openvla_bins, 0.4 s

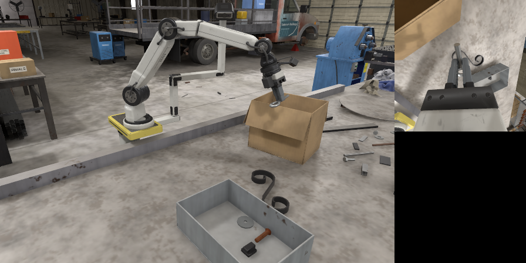R 297 -121 978, 38 89 25, 43 7 -90, 8. Camera 1488, 0 -91 -41

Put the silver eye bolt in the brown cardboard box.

170 98 186 145 125 135 1
